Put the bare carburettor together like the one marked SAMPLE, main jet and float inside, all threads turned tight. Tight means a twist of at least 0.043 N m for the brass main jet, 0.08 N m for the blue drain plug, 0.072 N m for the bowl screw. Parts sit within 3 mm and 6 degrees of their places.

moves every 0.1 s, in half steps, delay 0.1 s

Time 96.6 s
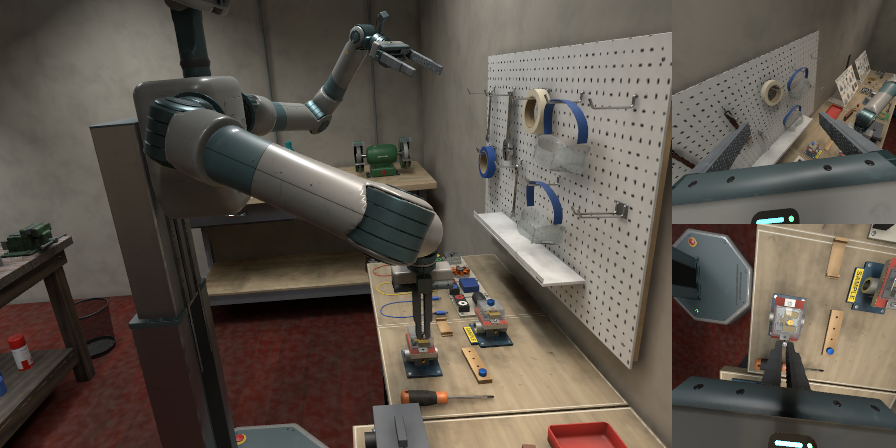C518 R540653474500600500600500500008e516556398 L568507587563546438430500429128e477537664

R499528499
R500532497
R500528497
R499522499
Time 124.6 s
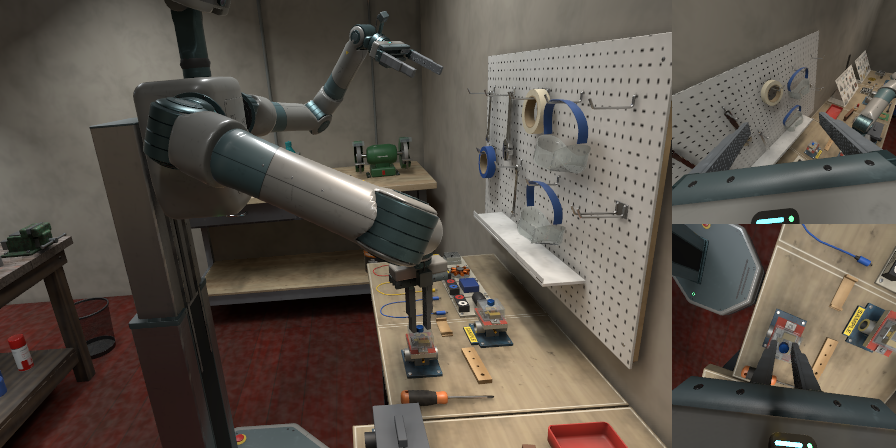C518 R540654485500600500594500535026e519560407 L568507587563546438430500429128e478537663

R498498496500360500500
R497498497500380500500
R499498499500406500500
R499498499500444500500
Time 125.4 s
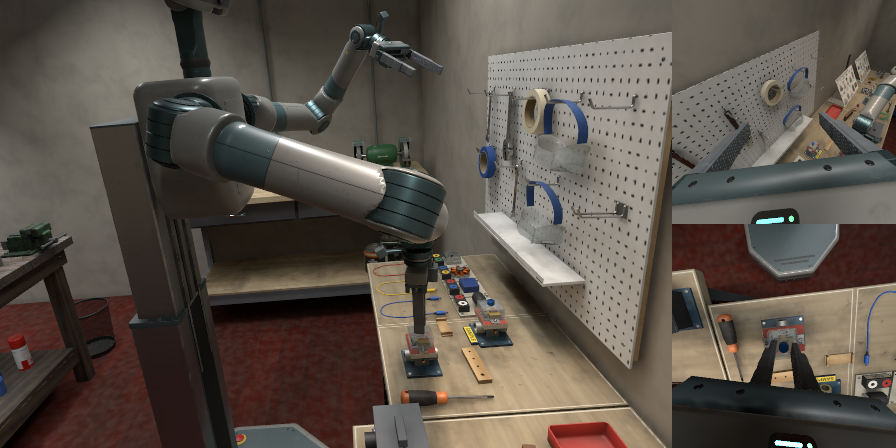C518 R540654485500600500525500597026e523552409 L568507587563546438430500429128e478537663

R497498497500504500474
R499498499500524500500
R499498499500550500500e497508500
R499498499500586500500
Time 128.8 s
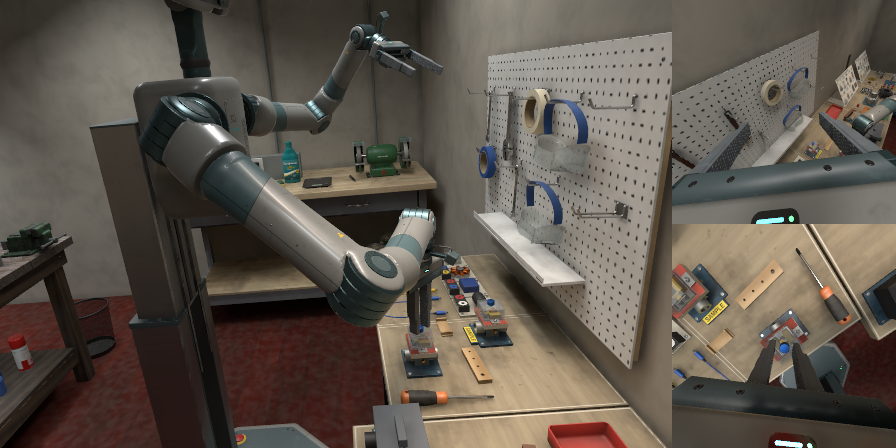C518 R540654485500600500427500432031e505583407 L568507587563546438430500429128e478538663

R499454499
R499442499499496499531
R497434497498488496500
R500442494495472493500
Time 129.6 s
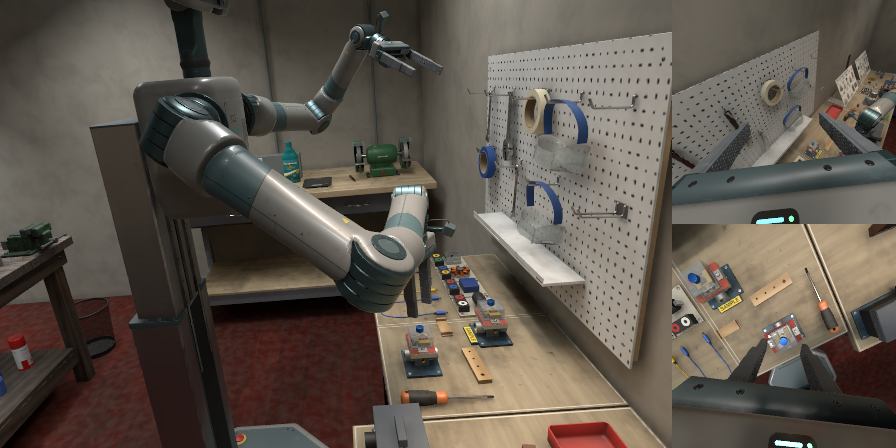C518 R541639484509600497451502413062e510574404 L568507587563546438430500429128e478537663

R505490488493402469500e496460453
R502490491497400468500e483464441
R501490493503402464500e470466426
R500488494508402464500
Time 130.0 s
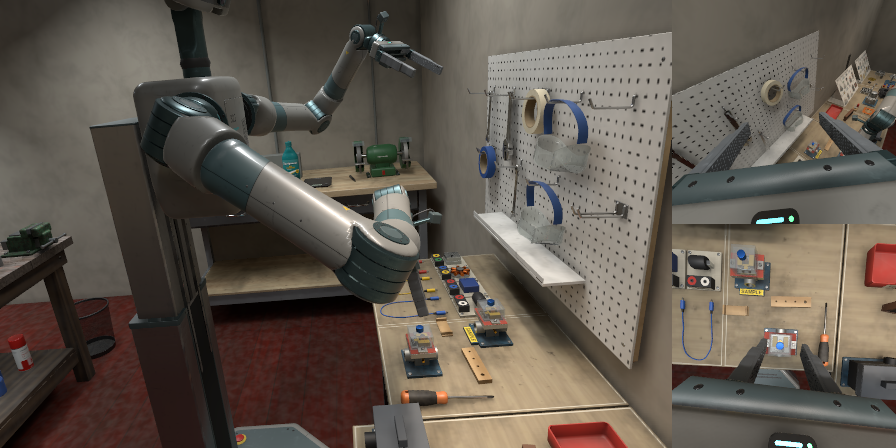C518 R542638482527596503506502400062e508568394 L568507587563546438430500429128e478537663

R497488494514402464500
R494488495520402464500
R490488493527404465500e420450392
R487488491531410469500e426440403
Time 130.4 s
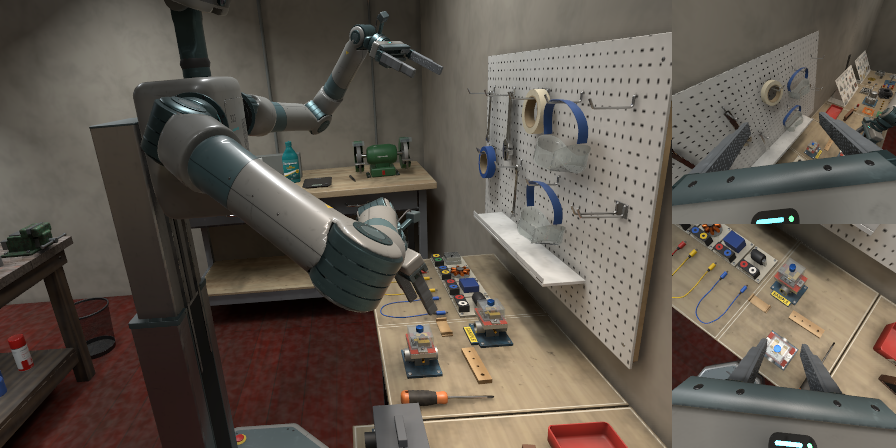C518 R542636482537589526554502416062e501563382 L568507587563546438430500429128e478538663

R484488488536420473500e441432419
R482488487537430477500e468422444
R487490485536448481500
R492490482529466486500
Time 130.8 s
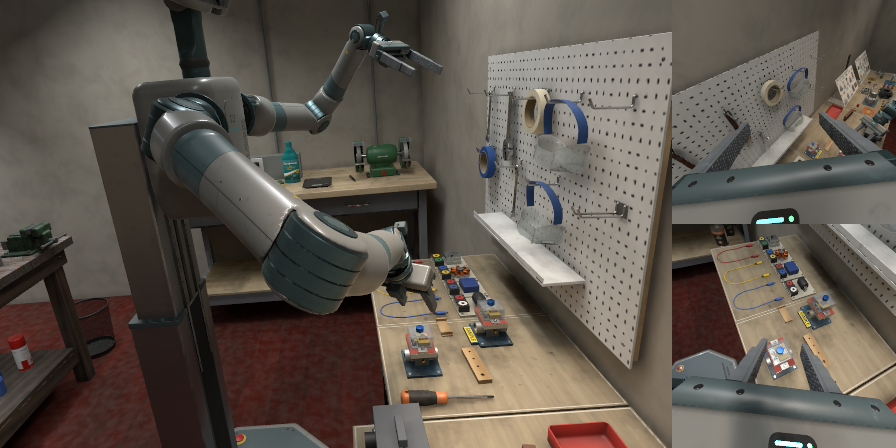C518 R538635480528574562590502457062e490550366 L568507587563546438430500429128e478538663

R492494485525480490500
R492498488521488492500
R492500485521490492500e560424533
R495500482518492492500e564424539
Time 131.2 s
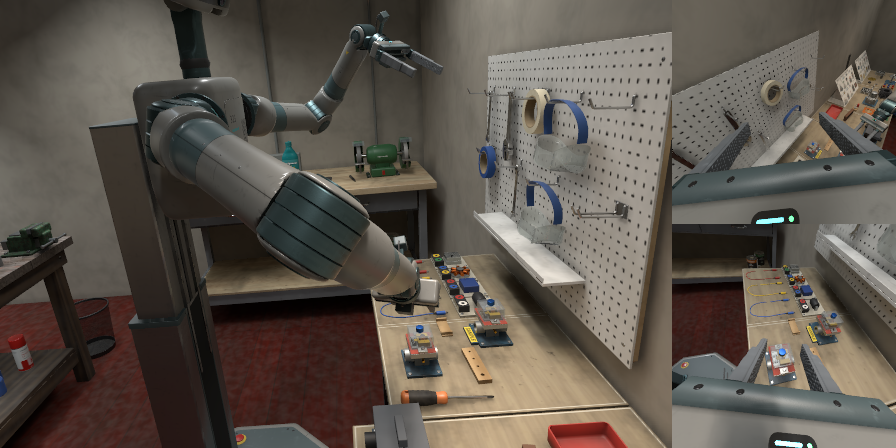C518 R537634478524563574595502468062e492541366 L568507587563546438430500429128e478538663

R492500476519492491500
R491510468526508489500e497514500
R488524457533526487500e442574466
R489536450532544486500e404614451
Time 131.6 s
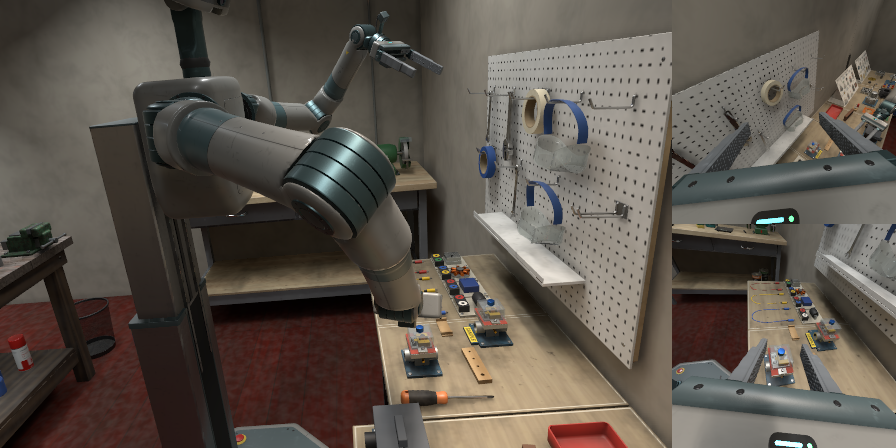C518 R537635474527550583595500469062e496537368 L568508587563546438430500429128e478538663

R496538451523552486500
R501540457515558489500
R505544462512564492500
R508554459511578491500e456612519
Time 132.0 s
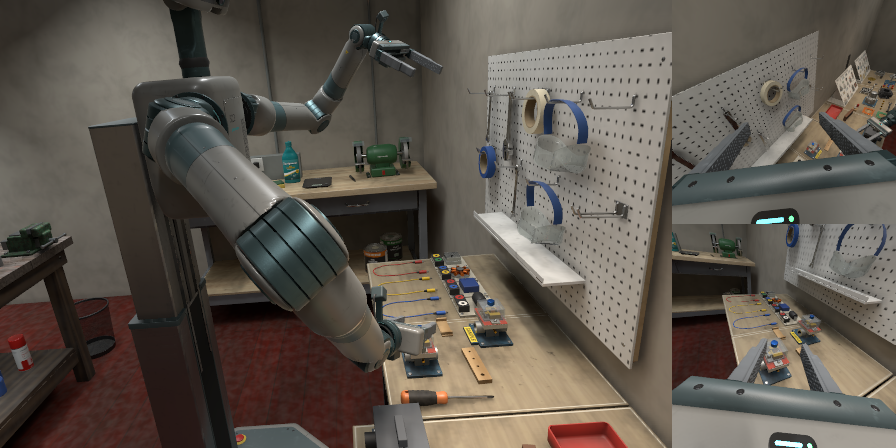C518 R536641466550536579585499447062e484551362 L568507586563546438430500429128e477537664

R508566450508592491500e471628544
R504574442505602491500e479646568
R499574439502606491500e480654587
R493568442501600493500
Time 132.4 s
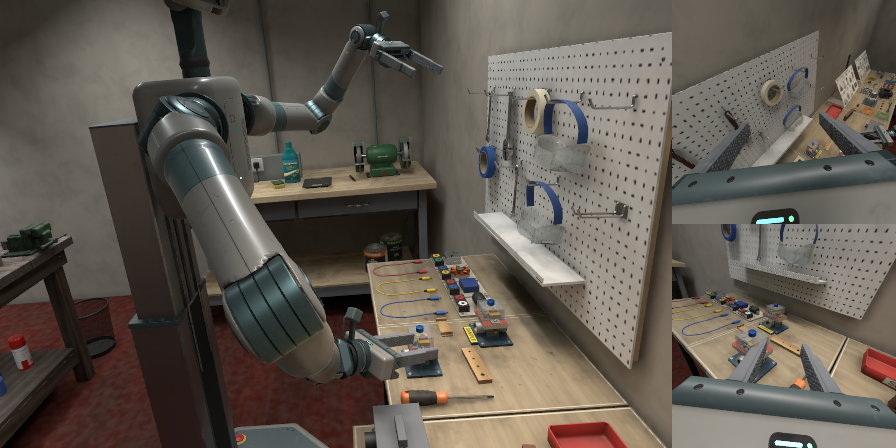C518 R538653458586529541543500410062e476577371 L568507587563546438430500429128e478538663

R491556451501590493500
R490542464501568496500
R492526476501546496500
R495512487501526499500
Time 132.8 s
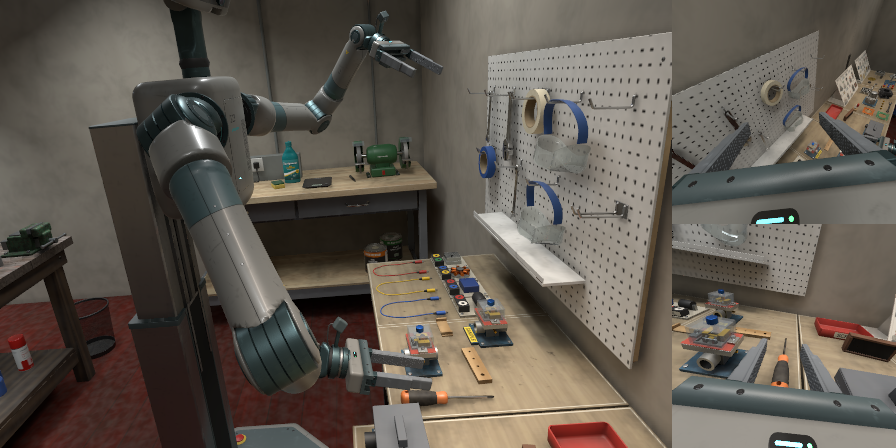C518 R537662449597526496496499400062e472596385 L568507587563546438430500429128e478537663

hold
hold
hold
hold
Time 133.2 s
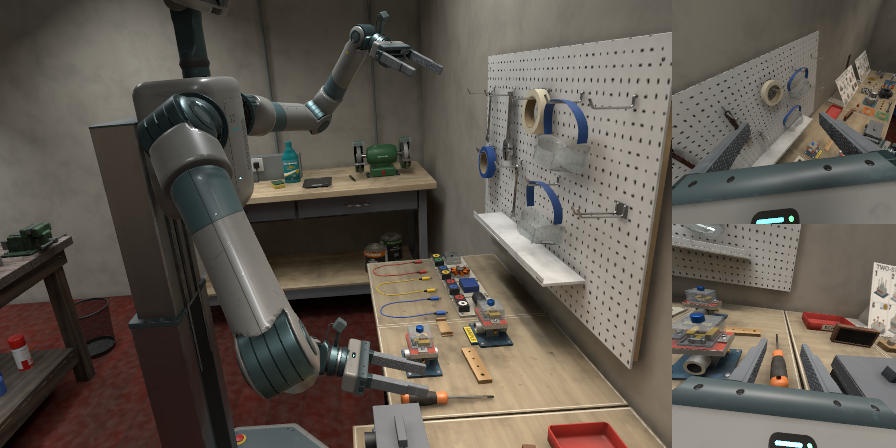C518 R537663448596525489488500401062e472598387 L568507587563546438430500429128e478538663

hold
R500498500
R501498501
hold
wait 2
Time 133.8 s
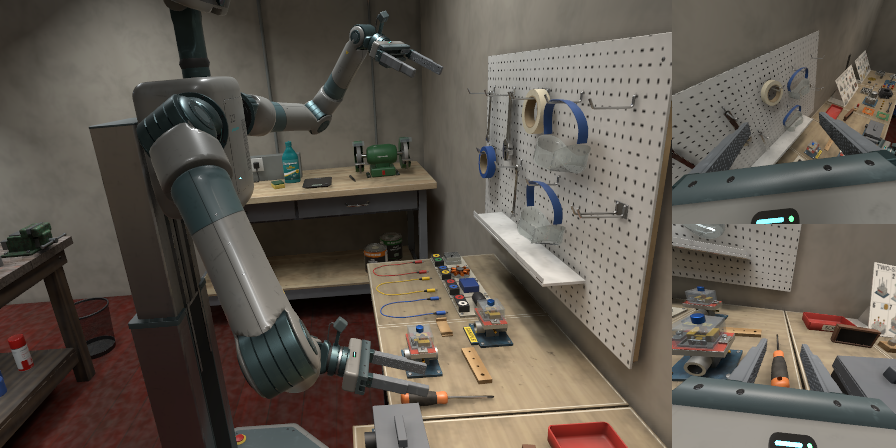C518 R537663449596525489488500401062e472598387 L568507587563546438430500429128e478538663

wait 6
R499502499
R499508499
R499518499500498500500
R499526499
R499536499e504512517
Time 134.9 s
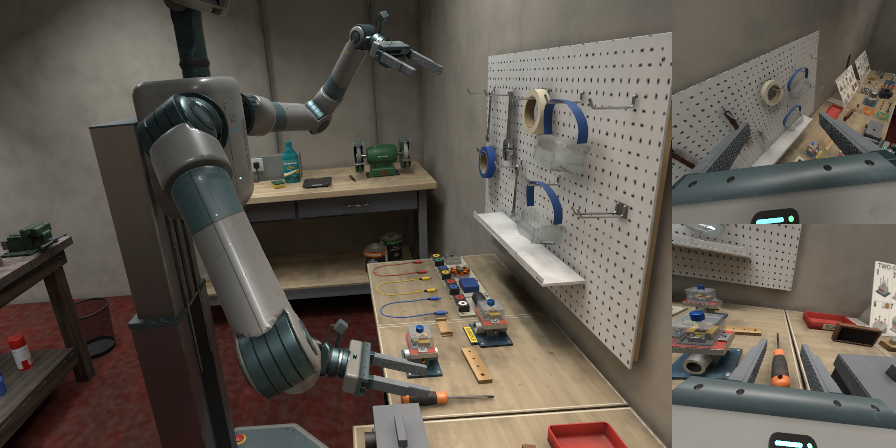C518 R537666449596525489489500401062e472598387 L568507587563546438430500429128e478538663

R497540500
R497542500
R497538497
R499530499
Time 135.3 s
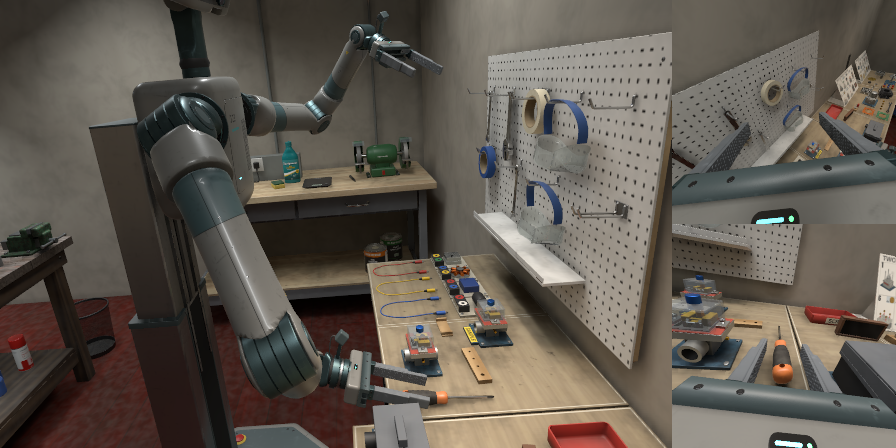C518 R537673449596525490489500401062e471601391 L568507587563546438430500429128e478538663

R497520500
hold
R499502499500500500460
R499500499500500500460
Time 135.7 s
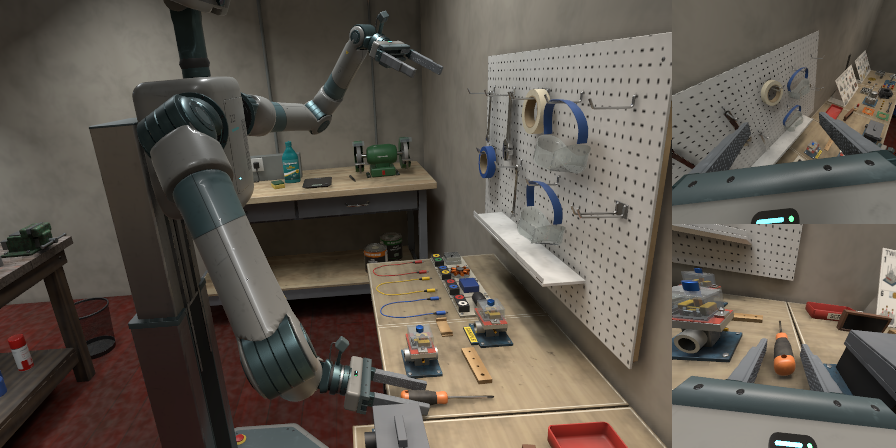C518 R537675449596525490489500401062e471602392 L568507587563546438430500429128e478538663

R500498497500500500460
R499498499500500500490
R499498499500500500490
R499498499501500499490
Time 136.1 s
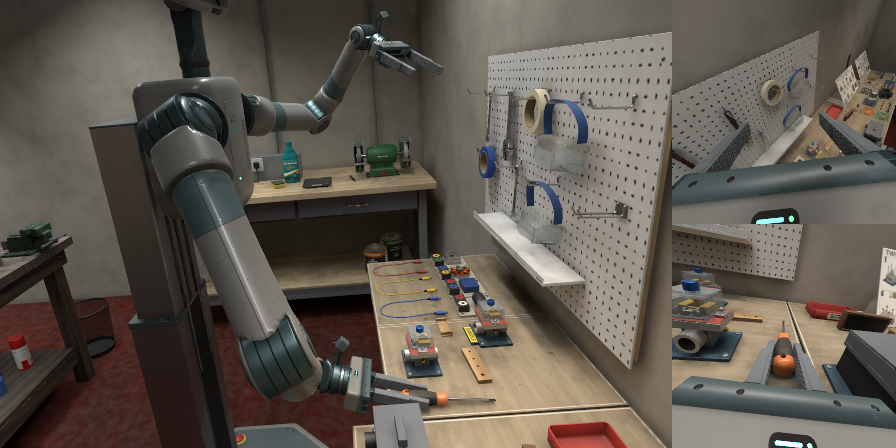C518 R537675449596525490489500401033e471602392 L568507587563546438430500429128e478538663

R499498499501500499490
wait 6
R497500497
hold
hold
R497492497
R497482497
R500462500500500503500
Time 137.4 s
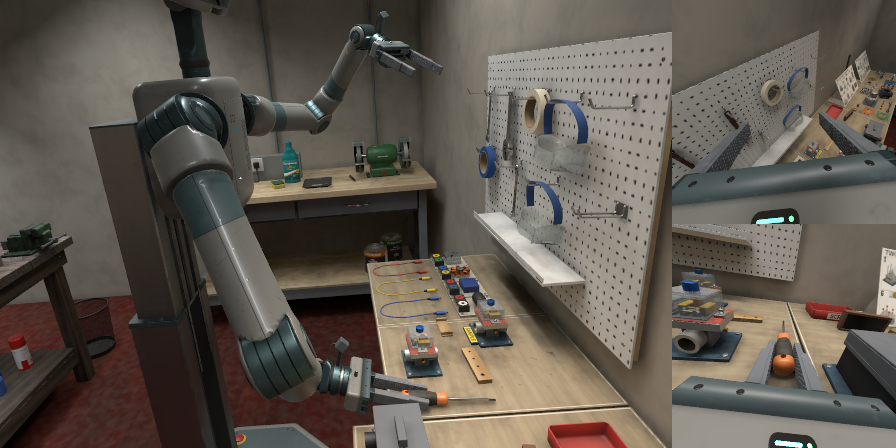C518 R537675449596525490489500401033e471602391 L568507587563546438430500429128e478538663

R502444504500498508500
R505424515501498523500e531446457
R507412522502496537500e543428450
R510406533504494552500
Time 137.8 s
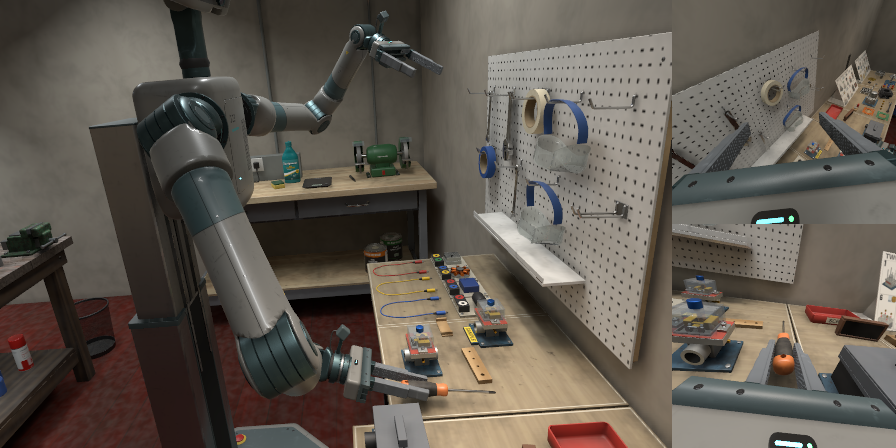C518 R537668449595530490490500401033e472598387 L568507587563546438430500429128e478538663

R510406539506492562500e556412453
R509408543507490566500
R505410545506490565500
R504414544504490563500
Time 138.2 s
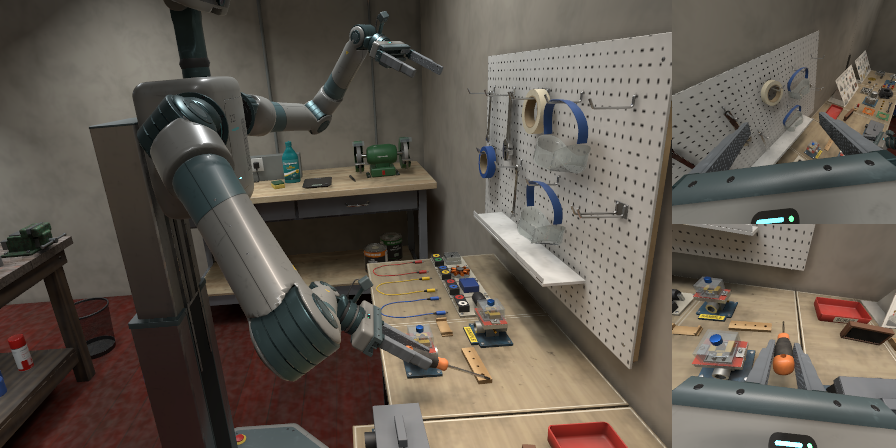C518 R539652455580560494493499400033e482583379 L568507587563546438430500429128e478538663

R502418542502490564500
R502420540500492565500
R501420541500492565500
R501418541500492568500
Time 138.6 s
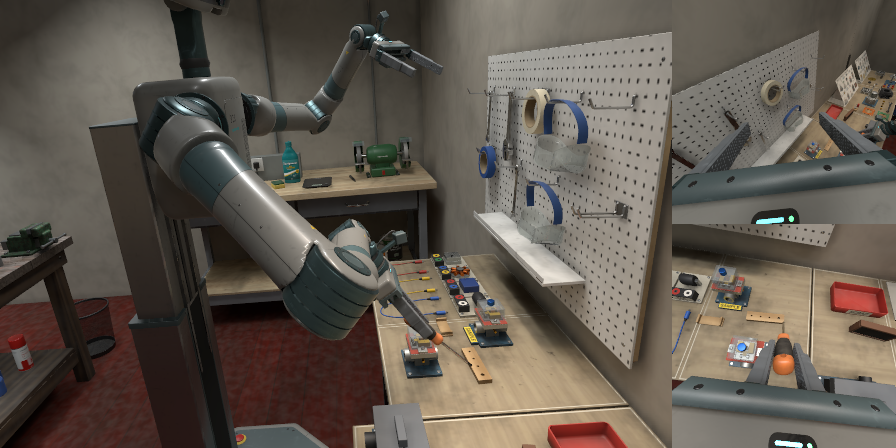C518 R540639462553585499499499400033e495568380 L568507587563546438430500429128e478538663

R499416543499492572500
R499418543498492574500
R499424543498492574500
R499446540499492564500
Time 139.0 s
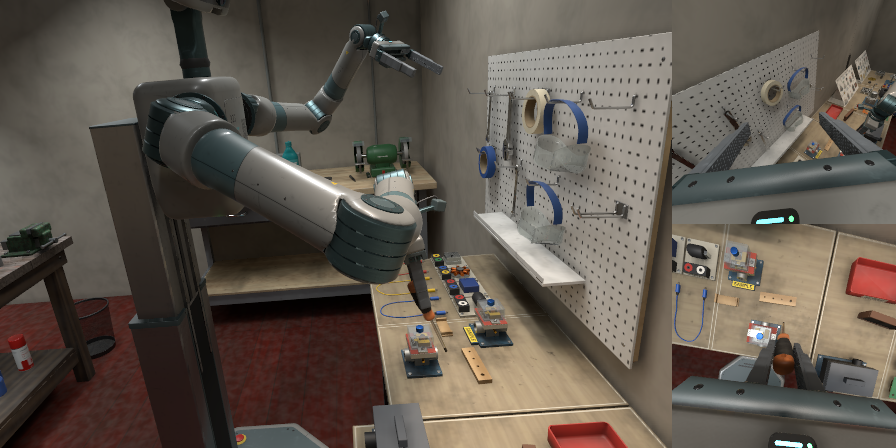C518 R540624470509600500505499400033e513551390 L568507587563546438430500429128e478537663

R499472531498494550500
R497496519499496528500
R497510506499498513500
R496510499
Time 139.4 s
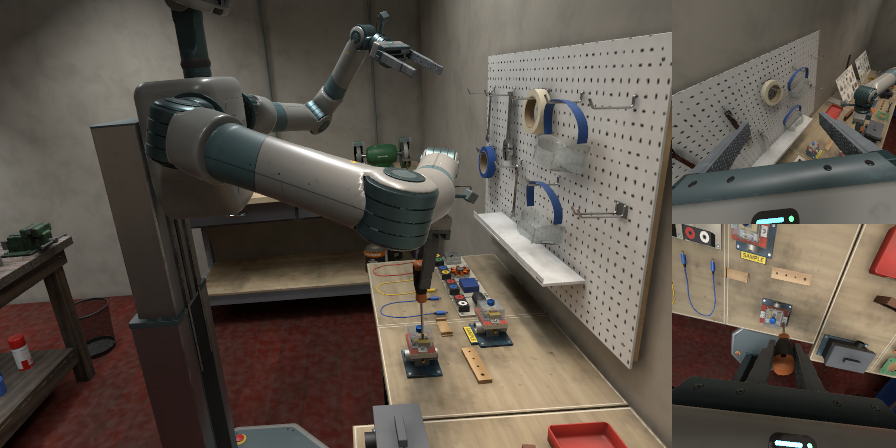C518 R540619476482598498509500400033e518550398 L568508587563546438430500429128e478537664

hold
R497502497
hold
hold
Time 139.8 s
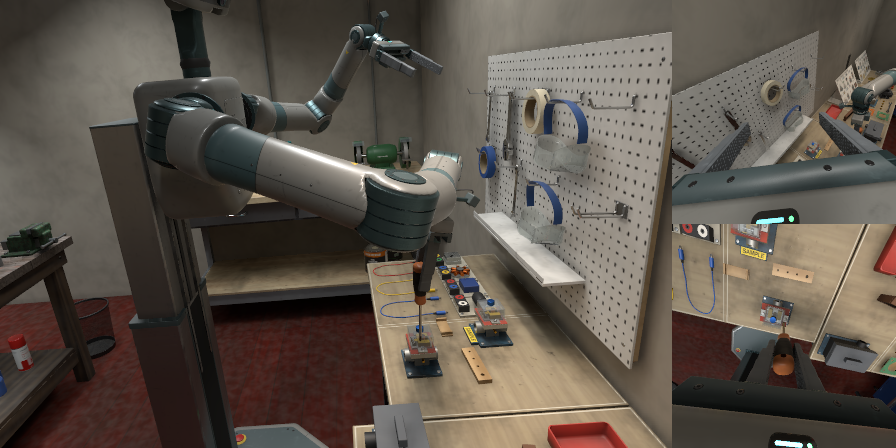C518 R540621475481598499509500400033e518550399 L568507587563546438430500429128e478537664

hold
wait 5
R500500497
R500504497497500500500
R500510497
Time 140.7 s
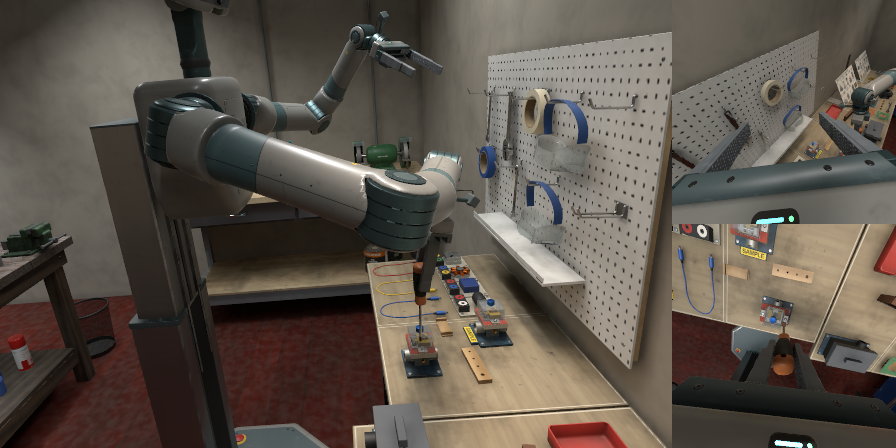C518 R540621475481598498509500400033e518551399 L568507587563546438430500429128e478537664

R499514499496500499500
R500516500
R500516500
R499512499
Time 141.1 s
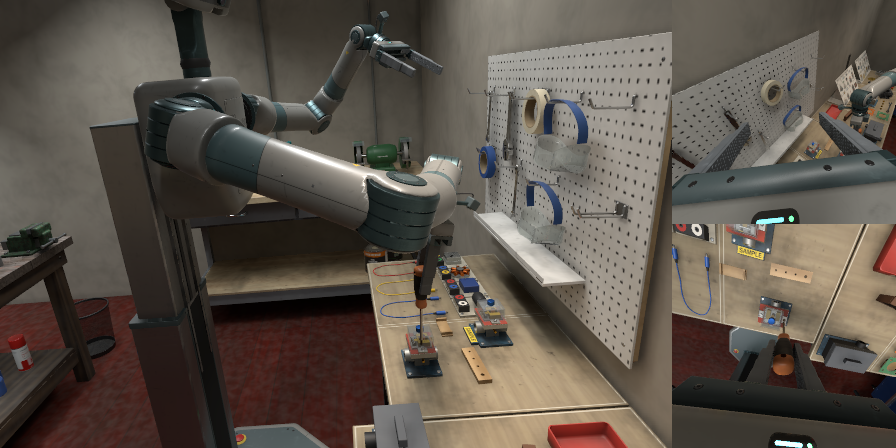C518 R540623475481598496509498400033e519551400 L568507587563546438430500429128e478537664

R497508497501504499500
R497504497501524499500
R497504497500552500500
R497504497500590500500
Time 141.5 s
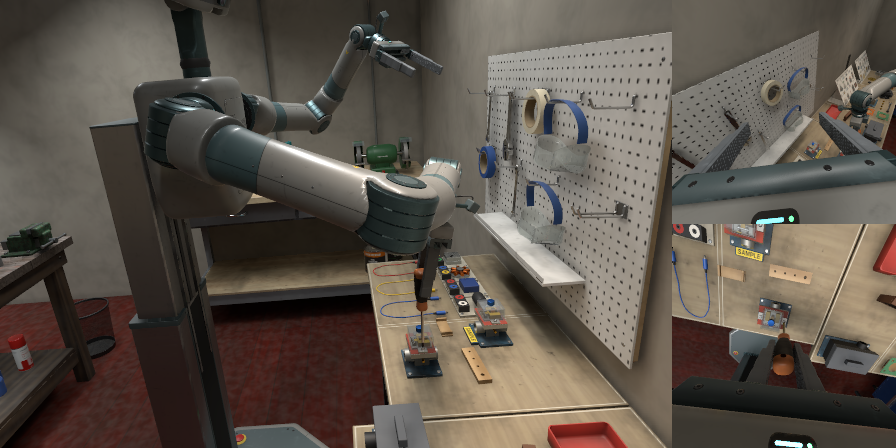C518 R541625475482598498503498400033e518553399 L568507587563546438430500429128e478537664

R497504497500618500500
R496502496500636500500e462520452
R496502496500642500500
R496502496500640500500
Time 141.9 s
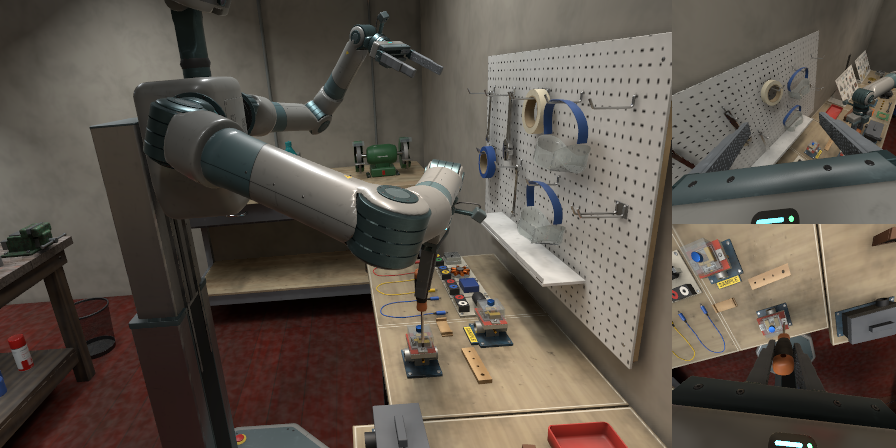C518 R540625475483598507449498414033e514555394 L568508587563546438430500429128e478538663

R497502497500638500500
R496502499500634500500
R496502499501632501500
R497502500501630501500
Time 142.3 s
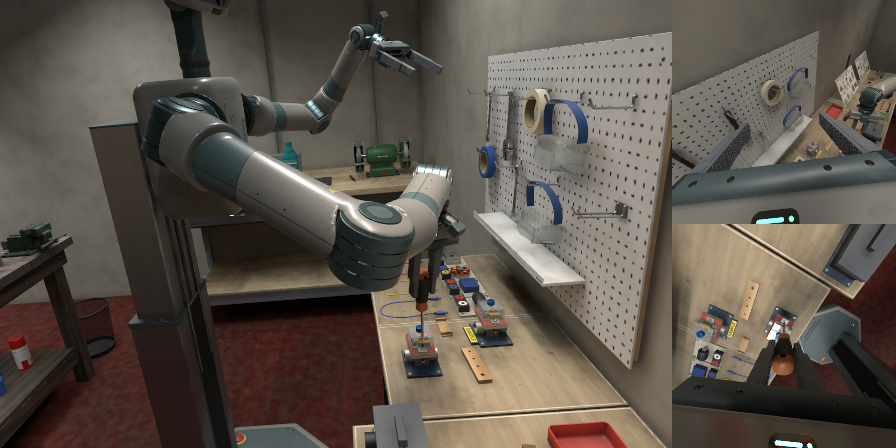C518 R540625475494598517403499477033e507559387 L568507587563546438430500429128e478538663

R499502499501630501500
R497502500501630501500
R497502500501632501500
R497502500501632501500e498540526
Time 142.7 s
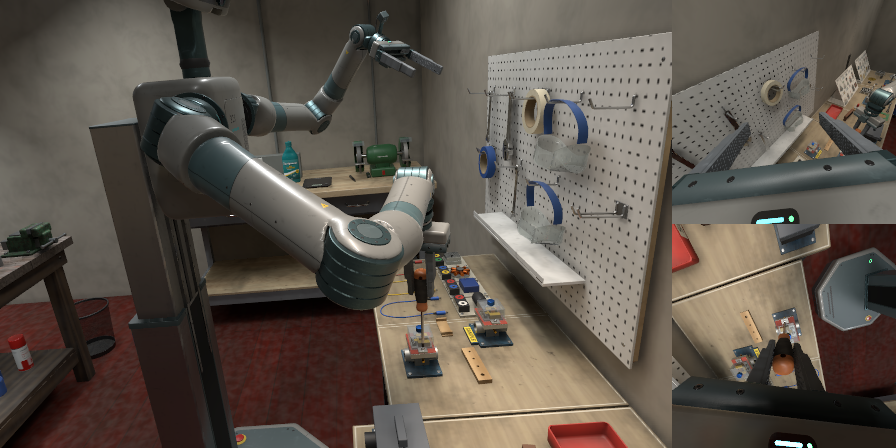C518 R540625475508598516413499550033e503564385 L568507587563546438430500429128e478538663

R497502500503636500500
R497502500503638500500
R499502501501642499500
R499502501501646499500
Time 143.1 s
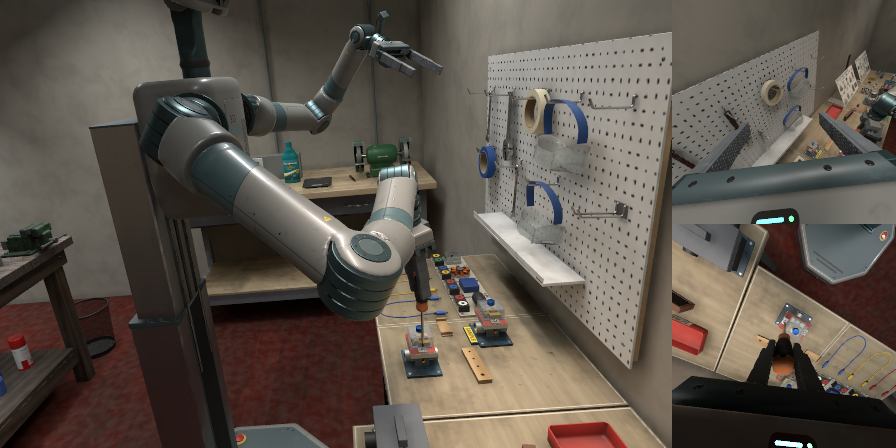C518 R540625475518598504483499599032e504574394 L568507587563546438430500429128e478538663

R500502500501648499500e508558575
R500502500503648497500
R500502500503630497500e508534556
R500502500503604497500e514508535
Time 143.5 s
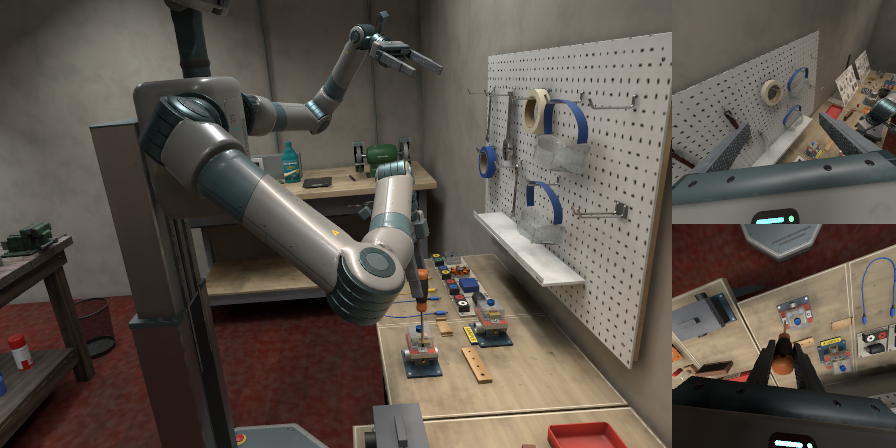C518 R540625476514598489563500578032e506583406 L568507587563546438430500429128e478537663

R501502499503566497500
R501502499503534497500
Re501496499
hold
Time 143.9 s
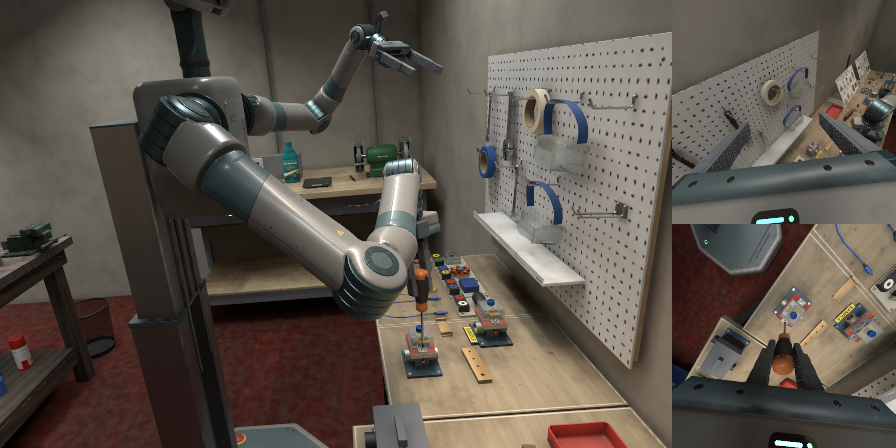C518 R540625476509598484587500549032e508582409 L568507587563546438430500429128e478537663

hold
hold
R501496499501500499500e506492497
R500492497500498500500e513480495
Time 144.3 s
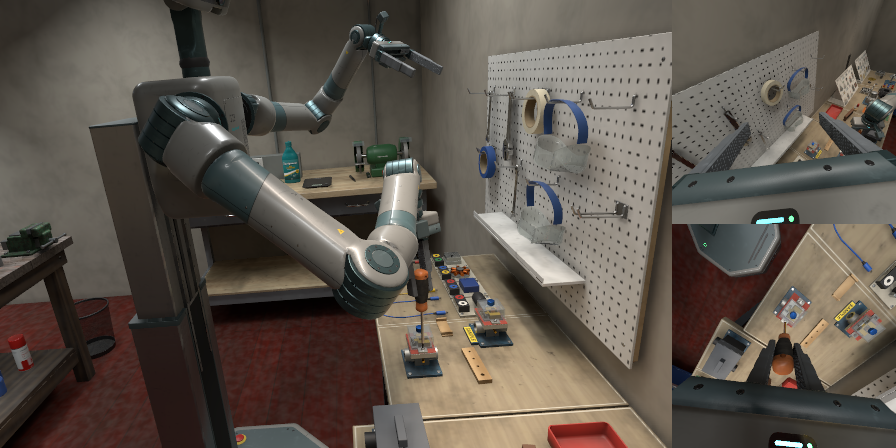C518 R540625476509598484587499549032e508581408 L568507587563546438430500429128e478537663

R500490497500478500500e522454479
R499488499499450499500e529424462
R497490497499414499500e534388442
R496494496500386500500e521392435
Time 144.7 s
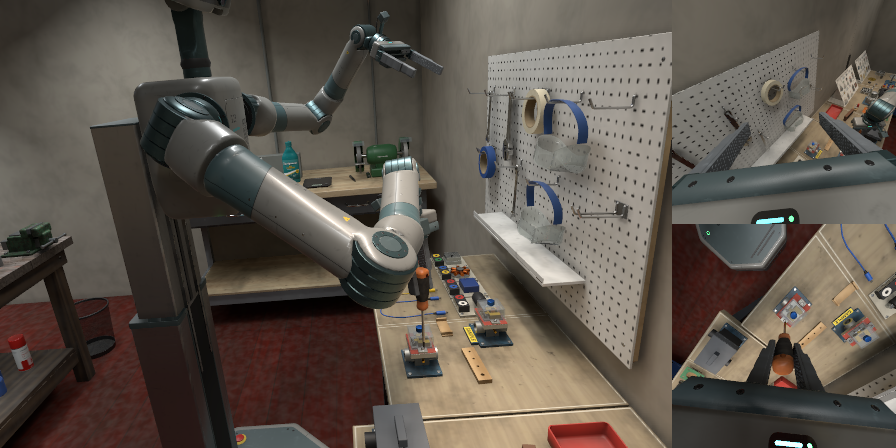C518 R540624476513598485578499562032e511575406 L568508587563546438430500429128e478538663

R497496494501374501500
R496498496500374503500
R496498496501376501500
R497498497500372500500
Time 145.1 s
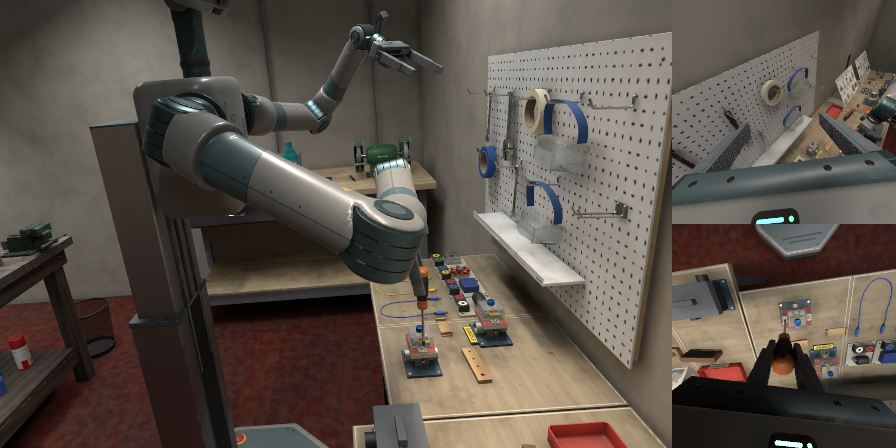C518 R540624475519598498510500600032e512559393 L568507587563546438430500429128e478537664

R500498497500368500500
R500498497500368500500
R498498496500370500500
R498498496500372500500e500444476
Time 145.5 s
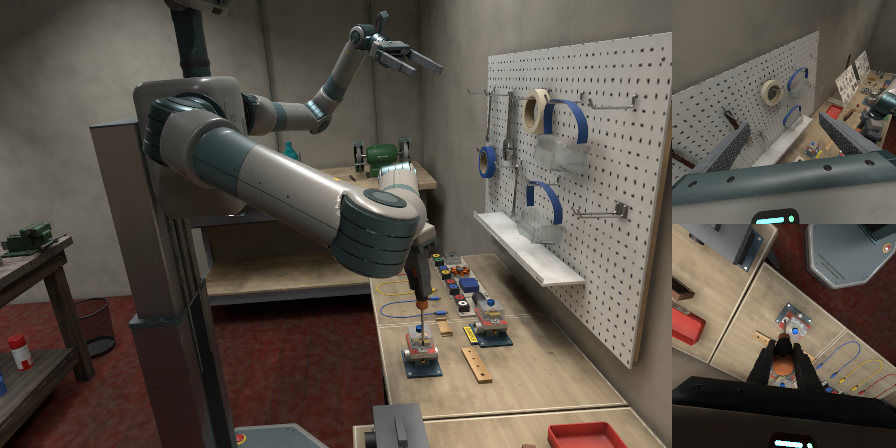C518 R540624475514598512438500579032e509552385 L568507587563546438430500429128e477537664

R499498499500374500500e516418488
R500496497500376500500e527408503
R499496499500378500500e532404513
R499496499500380500500e531428523
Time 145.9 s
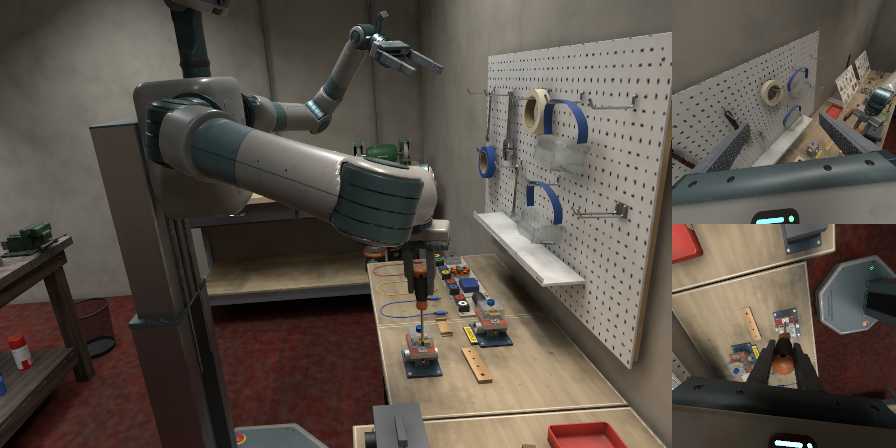C518 R540624475502598518402499517032e512539384 L568507587563546438430500429128e478537663

R501496499501378499500
R501498499501376499500
R500498497501374499500e529488540
R499498499500370500500
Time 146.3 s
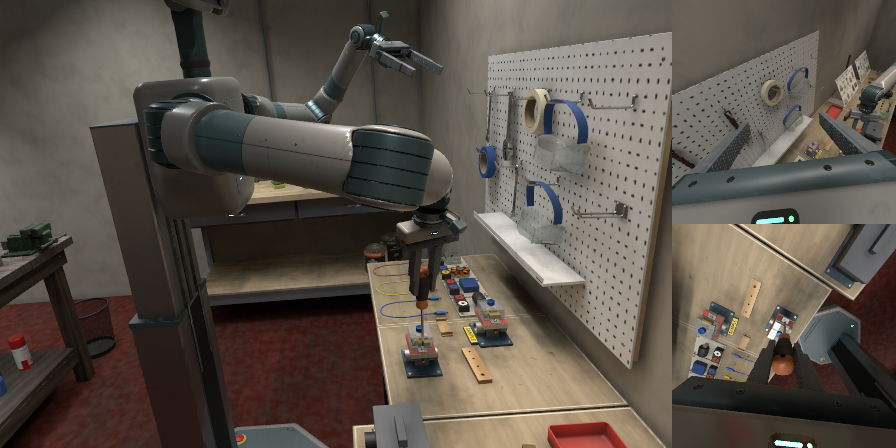C518 R540624475490598516414499449032e516533389 L568507587563546438430500429128e478537663

R497498500500366500500
R499498501500362500500e535494556
R499498501501358499500
R499496501501356499500
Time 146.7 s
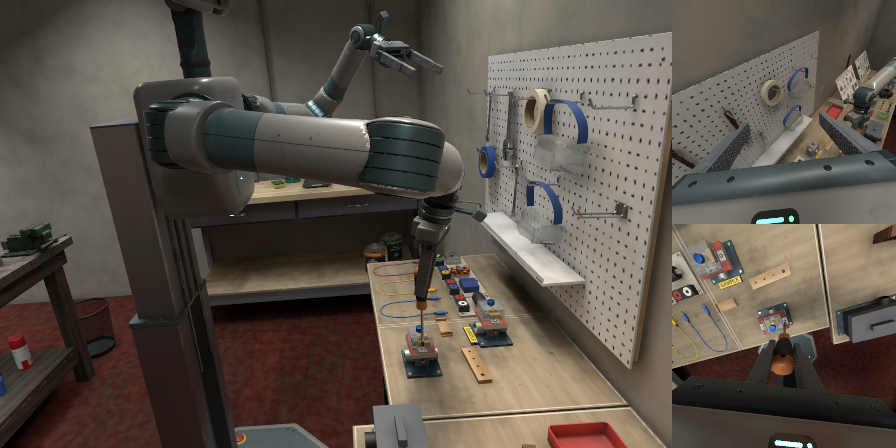C518 R541624475482598504476499403032e522531398 L568507587563546438430500429128e478537664

R497498500500356500500e531486558
R497498497500362500500
R497500497500382500500
R497502497500410500500
